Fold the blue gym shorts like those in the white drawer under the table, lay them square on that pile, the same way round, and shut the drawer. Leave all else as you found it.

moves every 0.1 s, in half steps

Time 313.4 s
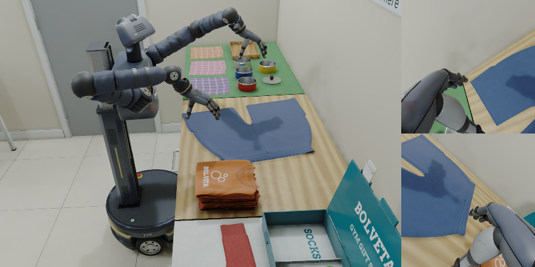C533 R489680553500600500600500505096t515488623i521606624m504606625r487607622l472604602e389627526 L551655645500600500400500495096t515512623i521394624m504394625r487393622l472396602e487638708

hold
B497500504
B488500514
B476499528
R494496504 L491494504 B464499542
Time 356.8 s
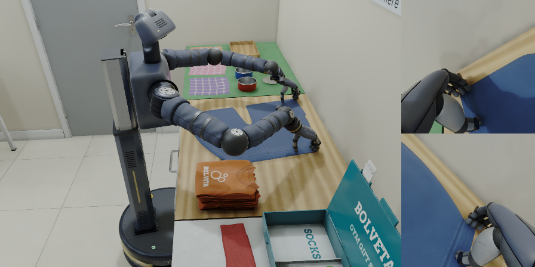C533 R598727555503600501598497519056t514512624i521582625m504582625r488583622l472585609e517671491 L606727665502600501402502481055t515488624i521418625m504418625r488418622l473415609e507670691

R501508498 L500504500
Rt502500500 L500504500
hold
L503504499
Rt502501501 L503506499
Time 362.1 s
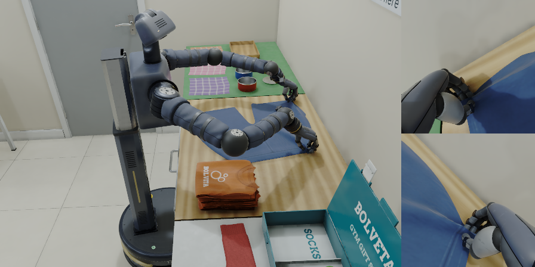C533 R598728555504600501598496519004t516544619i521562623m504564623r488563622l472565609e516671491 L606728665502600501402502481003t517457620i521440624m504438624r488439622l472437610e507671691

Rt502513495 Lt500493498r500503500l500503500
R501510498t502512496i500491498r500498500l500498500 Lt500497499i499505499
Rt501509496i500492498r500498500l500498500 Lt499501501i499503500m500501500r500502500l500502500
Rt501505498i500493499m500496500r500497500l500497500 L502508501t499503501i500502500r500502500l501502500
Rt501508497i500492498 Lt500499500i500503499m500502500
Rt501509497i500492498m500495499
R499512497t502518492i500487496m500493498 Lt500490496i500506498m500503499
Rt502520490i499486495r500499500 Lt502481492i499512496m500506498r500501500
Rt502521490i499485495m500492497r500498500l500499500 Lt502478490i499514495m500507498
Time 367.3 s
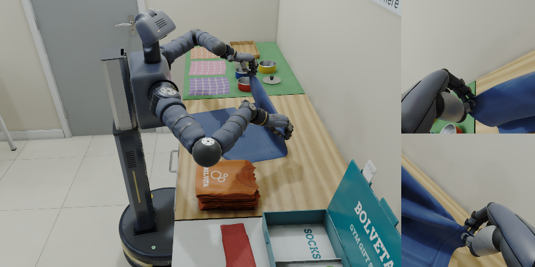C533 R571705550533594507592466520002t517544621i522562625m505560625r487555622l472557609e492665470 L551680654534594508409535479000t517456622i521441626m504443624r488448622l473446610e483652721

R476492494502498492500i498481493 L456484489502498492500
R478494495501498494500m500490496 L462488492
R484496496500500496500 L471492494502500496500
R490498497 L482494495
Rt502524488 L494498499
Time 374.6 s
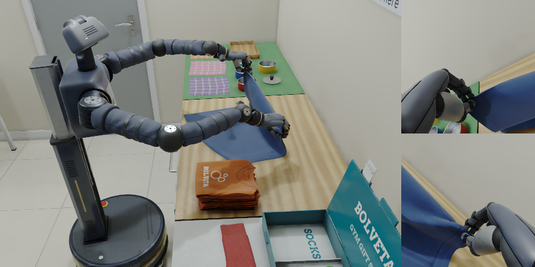C533 R569704550539592509589460521001t517545622i521562626m504560625r487554622l472556609e461667496 L545677653538592509411540479000t517456622i521441626m504443625r488448622l473446610e436653687

R513498502 L512498504 B493500500
R513498502 L510498503 B494500500
R512500504 L510500503 B495500500
R508500502 L508500502 B496500500
R506498501 L508500502 B496500500
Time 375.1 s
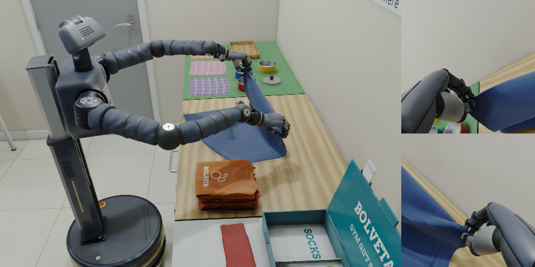C533 R569704550539592509589460521001t517545622i521562626m504560625r487554622l472556609e460667499 L544677653539592509411540479000t517456622i521441626m504443625r488448622l473446610e434653684

R504498500
L502498501 B498500501
R503500499
hold
hold
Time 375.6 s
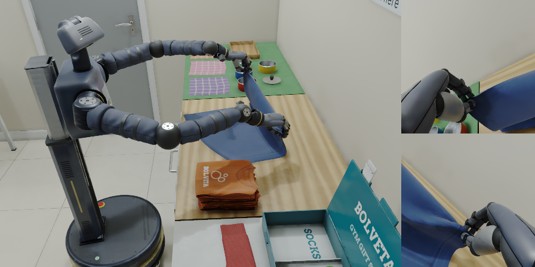C533 R569704550539592509589460521001t517545622i521562626m504560625r487554622l472556609e459667500 L544677654539592509411540479000t517456622i521441626m504443625r488448622l473446610e433653684

hold
hold
hold
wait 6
R493500496501500498500 L487502498
R487500495500500496500 L476504494501498498500
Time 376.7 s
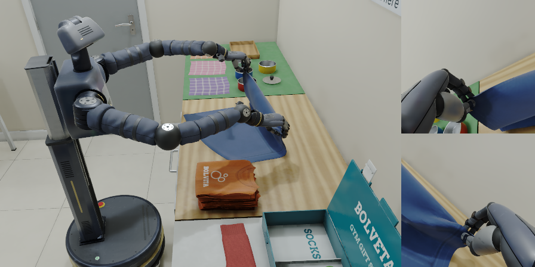C533 R568704550540591509589459521001t517545622i521562626m504560626r487554622l472556609e459667499 L543678653539592510411540478000t517456622i521441626m504443625r488448622l473446610e433653684

R477500493502500492500 L463506490502498496500
R471500492503500490500 L453508487500498496500
R467502490504502488500 L445512485501498494500
R465504489504502488500 L442516486501496494500
R465504489505500487500 L442520486502496496500
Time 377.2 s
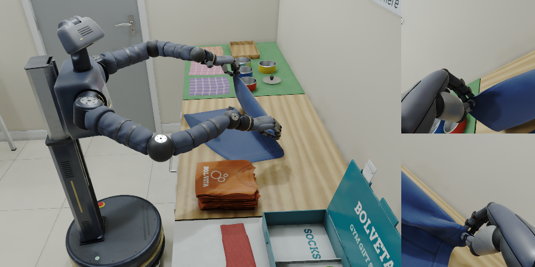C533 R560704548549587511584450520001t517545621i521562626m504560626r487554622l472556609e453672489 L529681650543589512414545476000t517456622i521441626m504443625r488448622l473446610e427655693

R465504489505500487500 L443522484502496496500
R467506490502500487500 L445524485503498495500
R468506493502500487500 L446524486501498494500
R468506493504500488500 L448526487501496494500
R469506491504500488500 L450528488503496495500
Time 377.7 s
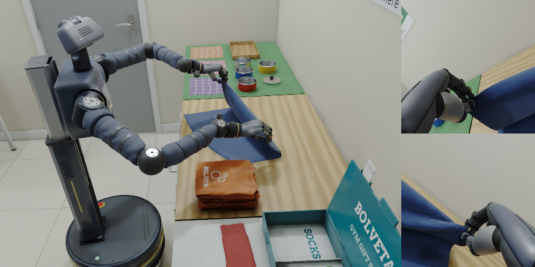C533 R551706546559580513578440518001t517545621i521562626m504560626r487554622l472556609e445679480 L514688646548586515417550475000t517456622i521441626m504443625r488448622l473446610e422659698

R471508492504500488500 L450530488502496496500
R472512493503500490500 L452532489502496496500i499520492
R471514494502500492500e478514482 L453536487503498495500e495490504
R472518493502500492500 L454540485503498495500e504446497
R472520493502500492500 L455540486501496494500t502475487e515412480
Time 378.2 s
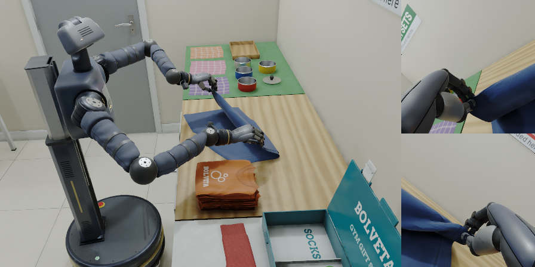C533 R544709544566574515572433517001t517545621i521562626m504560626r487554622l472556609e439685475 L501698643552583518421555473000t517456622i522441626m504443625r488448622l473446610e421657700

R475522492502500492500 L456542489503496495500l500501500e523402464
R475522492502500492500 L457546491503496495500e529416452
R476524494502500492500 L459550492503496495500m500509497e535434441
R477526497501500494500 L463548492502496496500e536454435
R481524497503500495500 L470542493502496496500e532472442
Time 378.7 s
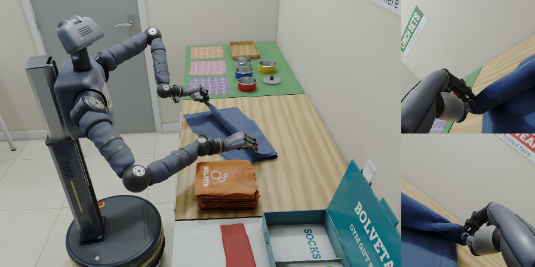C533 R537716542571569516567427516001t517545621i521562626m504560626r487554622l472556609e432691473 L491710640557580521425560472000t517456622i522441626m504443625r488448622l473447610e429637686

R487516495503500495500 L477534497502496496500m501509496r500501500e526488455
R490512497 L483526498t502474487e518496464
L489514499
R497502501 Li498521491m500510495
Lt502474486l500501500
Lr500501499
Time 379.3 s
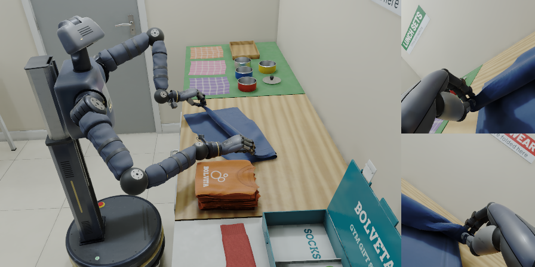C533 R536718542572567517566426515001t517545621i521562626m504560626r487554622l472556609e430693472 L488715640557579522426561472000t518456622i523441626m504443625r488448622l472447610e433636679

hold
hold
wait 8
R495504497501500498500 L492506498e505500491
R488508496 L483514498e508502484
R484512496 L479518498e510504480
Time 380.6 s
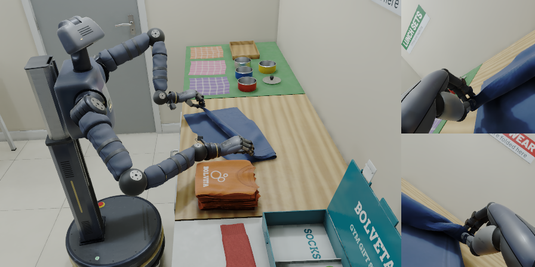C533 R534719542572567517565426515001t517545621i521562626m504560626r487554622l472556609e429694472 L486717640557579522426561472000t518456622i524441626m504443625r488449621l472448610e434636677

R484512496 L480518499e510506480
R487510495498502499500 L480518499e510506480
R487510495 L480518499e509508482
R486510497 L480518499e509512482
R486510497501500498500 L481516497e509510482
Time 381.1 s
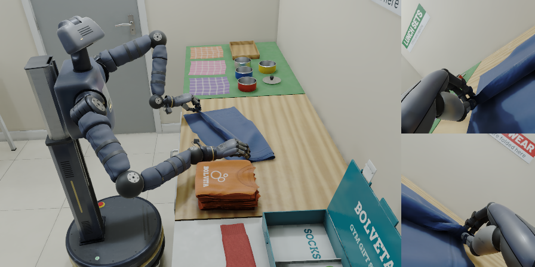C533 R530722541573567516565425515001t517545621i521562626m504560626r487554622l472556609e426695470 L480722639557579522426561472000t519456622i524441626m504443625r488449621l472448610e436638672

L487510498
R496502498
L499500502
hold
hold
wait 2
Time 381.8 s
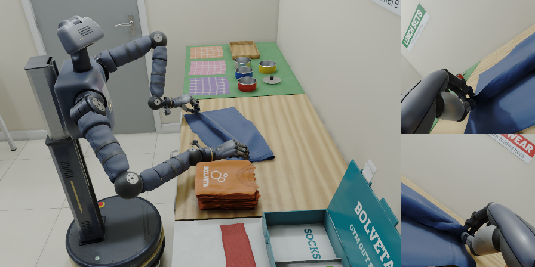C533 R529723541573566517565425515001t517545621i521562626m504560626r487554622l472556609e425695470 L479723639557579522426561472000t519456622i524441626m504443625r488449621l472448610e437638671

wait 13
Rt502523488
Rt501516493i499484495m501492497r500501500l500502500 Lt500482492i496516494m500507497r500498501l500498500
Rt499501500i499491498m501496499r500504500l500504500 L500500500501500498500t498498499i497507498m500502499r500494501l500495500
Rt498491502i500497499m500499499r500506500l500506500 Lt497509502i498501499m500498500r500492500l500491500
Rt498490502 Lt497510502i499500499m500498500r500493500
Rt498491502 Lt497510501m500498499
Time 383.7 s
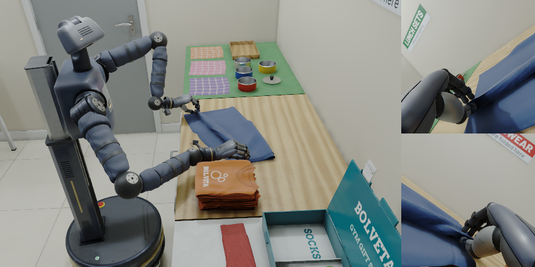C533 R529723540573566517564425515009t515535624i521559625m504560625r487560622l472562609e425695470 L480723639558579522427562472008t515464624i521441625m504441625r488441622l472439610e437639671

Rt499494501 Lt499505501i500499500m500499500
Rt500499500 Lt500501500
Rt500497499i500505500m500505500r500504500l500505500 Lt500503500i500496500m500495500r500495500l500495500
R500498500t500497500r500505500 Lt500504500i500495500
R499496502i500505500l500504500 L497500501t500503500i500496500
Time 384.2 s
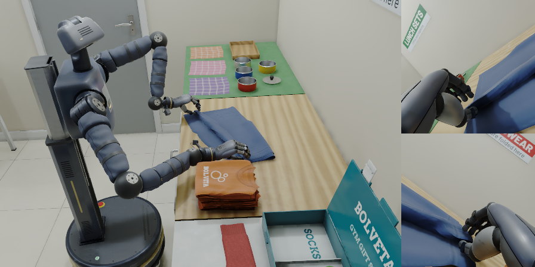C533 R529723540573566517565425515019t515529624i521564625m504564625r487564622l472566609e425695470 L479723639558579522427562472019t515470625i521437625m504436625r487436622l472434610e437639671

R493496501t500496500i500504500m500504500r500504500l500504500 L492500498t500504500i500495500m500496500r500496500l500496500
R485498499t500496500i500504500m500504500r500504500l500504500 L484500496
R477500497t500495500i500505500m500505500r500505500l500505500 L478500495t500505500i500495500m500495500r500495500l500495500
R473500495 L474500493
R471498496 L471500492
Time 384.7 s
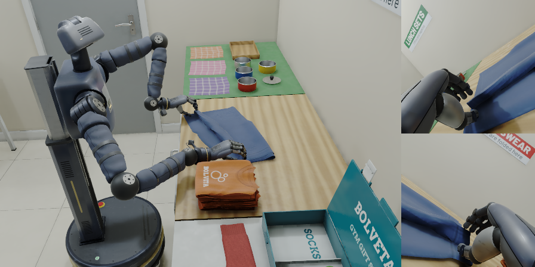C533 R524722540573566517564425515031t514524624i521570625m504570625r487570622l472572609e422694468 L474723638558578522427562472030t515476625i521430625m504430625r487430622l472428610e438640670

R468500497 L468500493
R463500497 L465500493
R461500498 L463500492
R462496496 L462496492
R462492496 L463492490
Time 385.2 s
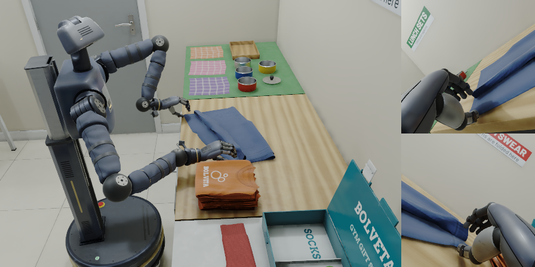C533 R514722539573566517564425515032t514523624i521570625m504570625r487571622l472572609e417692463 L464722636558579522427562472031t515476625i521430625m504430625r487430622l472428610e439642668

R462484496 L464484491
R465476498 L466476492e502490487
R471466496 L471466494e500464473
R477462497 L478462495e499450468
R487474498 L486476497e499466479
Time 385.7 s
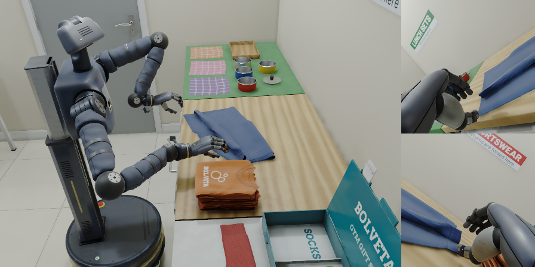C533 R506714538573566517564425515032t514523624i521570625m504570625r487571622l472572609e414685459 L456714634558578522427562472031t515476625i521430625m504430625r487430622l472428610e439637663

L496492500
hold
hold
R502494501500500504500m500501500r500501500l501501500 L504498500498500504500t500501500i500499500m500499500r500499500l500499500
R501486503498500508500t501497500i500502500m500503500r500503500l501503500 L510496498499502506500t500503500i500497500m500497500r500497500l500497500
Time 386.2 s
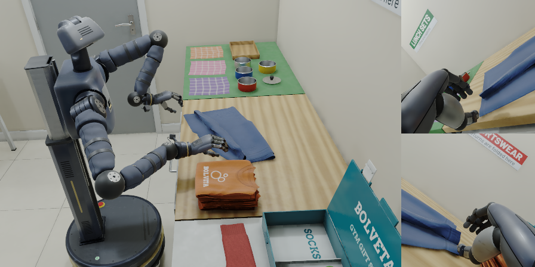C533 R506713538572568517566427515032t515523624i521570625m504571625r487571622l473573609e414684458 L457714634556580522426560471032t514477625i521430625m504429625r487429622l472427610e439634663

R502478505496500512500 L515496501497502510500
R505476507495500518500t500496500i500504500m500504500r500504500l500504500 L520496501496502512500t501504500i500497500m500497500r500497500l500496500
R505472512496500521500 L524492501495504513500i500497500m500497500r500497500
R506472514495500522500t500496500i500504500m500504500r500504500l500504500 L525492499494504515500t500504500i500497500m500497500r500497500l500497500
R507476517495500522500i500503500 L527492500494504517500t500504500i500497500m500497500r500497500l500497500
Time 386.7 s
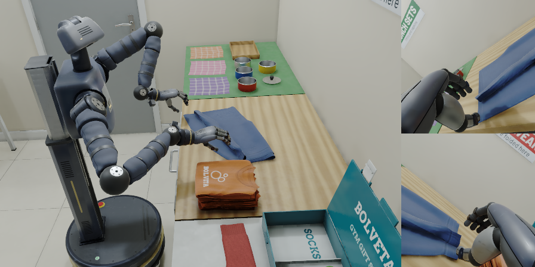C533 R507706541559580513578440518043t515518624i521576625m504576625r487577622l473579609e418680459 L463713634547587517418550472042t515482625i521425625m504425625r487424622l472422610e433625669

R506480519495500522500t500496500i500504500m500503500r500503500l500503500 L527492500494504517500i500497500m500497500r500497500l500497500
R507484522495500522500t500496500i500504500m500503500r500503500l500503500 L527492500494504515500t500504500i500496500m500496500r500496500l500496500e471478539
R507488522495500522500t500496500m500503500r500503500l500504500 L528492499494504515500e473490540
R508492524494500521500t500496500i499504500m500504500r500504500l500504500e543494526 L530492498494504517500t500505500i500495500m500496500r500495500l500495500e474498543
R510496530494500521500t500497500m500504500r500504500l500503500 L531494496494504517500i500497500e479510545
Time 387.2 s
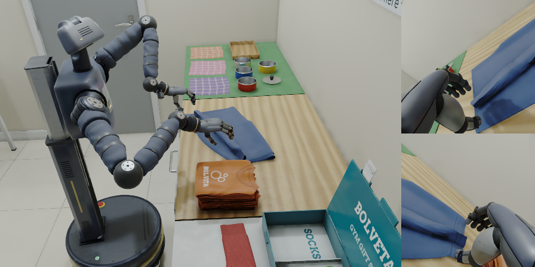C533 R508703547541591509589458520054t515512624i521581625m504581625r487582622l472584609e428679465 L470711633533594511410534473054t515488625i521419625m504419625r487418622l472416610e425621680

R510498537494500524500t500495500i500505500m500505500r500505500 L530494493494504517500t500505500i500495500m500495500r500495500l500495500e484514539
R508502545494500524500t500497500l500503500 L531494491494504520500t500503500i500497500l500498500e488514528
R508502549495500522500t500494500i500506500m500505500r501505500l500506499 L533494488494504520500t500506500i500494500m500494500r500494500l500496499e493506514
R508502554495500522500t500497500i500503500m500503500l500504500 L534494486495502518500t500504500i500497500m500497500r500497500
R510502555495500522500t500494500i500506500m500506500r500506500l501503499 L534492486495502518500t500506500i500494500m500494500r500494500l500494498
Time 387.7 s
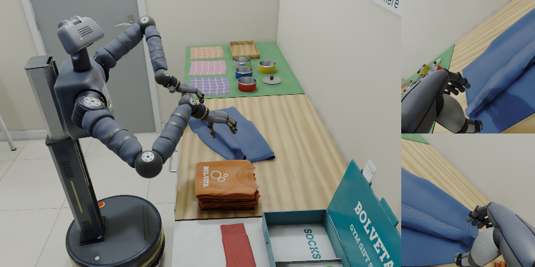C533 R510704560519598505596480522067t515506624i521588625m504588625r488589622l472591609e443680478 L478710630515599505405516474067t515494625i521412625m504412625r487412622l472410609e423623685

R511504553495500522500t500496500i500503500m500503500r500503500l500502499 L534494486493504519500i500496500r500496500l500497499
R510506550494500521500t500493500i500506500m500506500r500506500l500506498 L534496486493504519500t500506500i500494500m500494500r500494499l500495498
R512506547494500521500t500496500i500503500m500503500r500503500 L532496490495502518500
R515508537496500521500t500494500i500506500m500506500r500506499l499507497 L531496491495502518500t500506500i500494500m500494500r500494500l500495498
R516510526496500521500i500504500l499505498 L530500493494504520500
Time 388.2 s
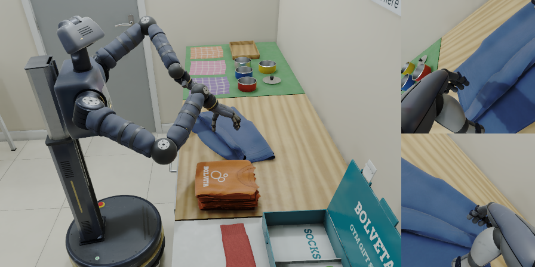C533 R513706572498600500597502522084t514497624i521596625m503596625r488596622l473595607e455680495 L487709626497600500403497476084t515503625i521403625m504404625r487403622l472403606e425622682

R518518518494500520500t500495500i500505500m500505500r500505500l499505498 L528510499495502518500t500504500i500496500m500495500r500496500l500497498
R519528512495500518500i500503500m501504500r500504500l499506497 L526520502494500517500t500503500i500497500r500497500l500497499
R520542508496500516500i500502500l500503498 L522534505494500515500m500498500
R521550504497500514500t501499500i500501500m500502500r500502500l500502499 L520544506497500514500t500502500i500499500m500498500r500498500
R517544502497500510500r500501500 L513542505499500511500
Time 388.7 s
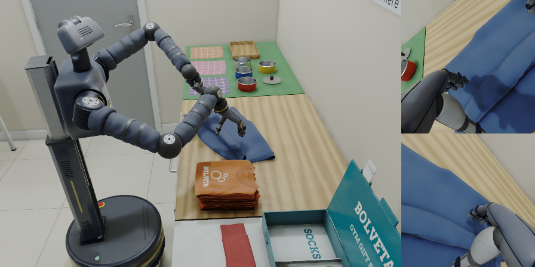C533 R518716574482598496596519522093t515493624i521601625m504601625r488602622l472599605e458681504 L493717627481598496404481478093t514508624i521399625m504399625r487399622l472400604e430629680

R513530502498500508500 L510530503499500506500
R506514501 L504514502
R500504500
L500500500500500500500
L500500500
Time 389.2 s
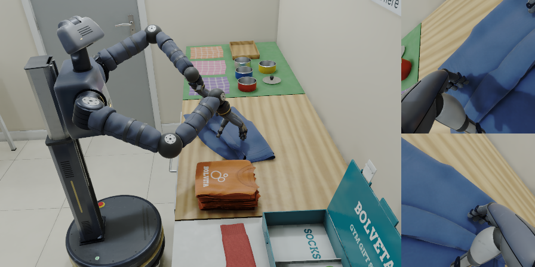C533 R519719574479598495595521522093t515493624i521601625m504601625r487602622l472600604e459682507 L493720627479598495405479478094t514508624i521399625m504399625r487398622l472399604e431632679

hold
R500502500
R500508500 L500506500
R498514499 L498512499
R492514498 L492512498e502498496
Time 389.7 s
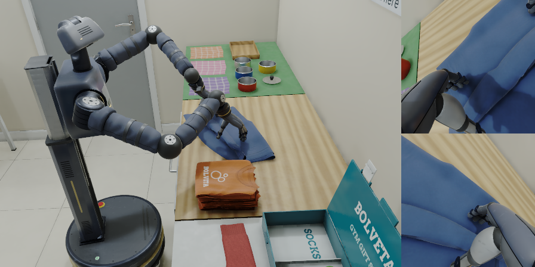C533 R518722574479598495595521522093t515493624i521601625m504601625r487602622l472600604e458683506 L493722627479598495405479478094t514508624i521399625m504399625r487398622l472399604e432633679

R486508497 L484508496
R478502495 L478502495
R474500493 L473500495
R472500493 L473500495
R471500494 L472500493
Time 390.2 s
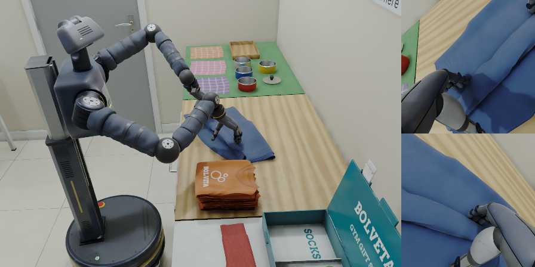C533 R512722573480598495595521522093t515493624i521601625m504601625r487602622l472600604e456684502 L487722626480598495405479478094t514508624i521399625m504399625r487398622l472399604e431631680

R470498493e493498478 L471500492
R470498493 L470500493
R470500493 L468498493
R468500493 L470498493
R468500493 L470500493
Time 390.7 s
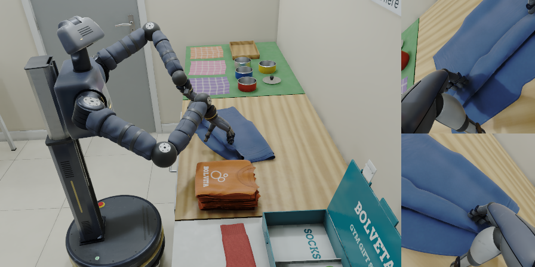C533 R504722571480598495595521522093t515493624i521601625m504601625r487602622l472600604e454685497 L478722624480598495405479478094t514508624i521399625m504399625r487398622l472399604e429629681

R471500492 L468502493
R470500493 L469500491e496488500
R471500494 L472500493e496488498
R484500496 L484500496
hold
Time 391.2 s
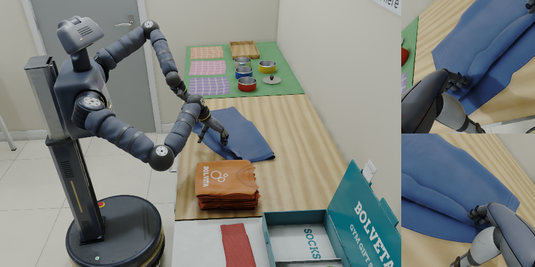C533 R497722569480598495595521522093t515493624i521601625m504601625r487602622l472600604e452686493 L472722622480598495405479478094t514508624i521399625m504398625r487398622l472399604e428627681

R500500500
hold
hold
hold
hold
R492500498 L489502499
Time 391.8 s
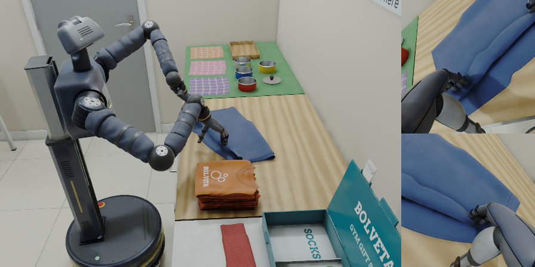C533 R497722569479598495595521522093t515493624i521601625m504601625r487602622l472600604e452686493 L472722622479598495405479478094t514508624i521399625m504398625r487398622l472399604e428627681

R481500497 L479502496
R474500493 L474500493
R472500493 L471500492
R472500493 L468502493m501501500
R471500494 L470502493
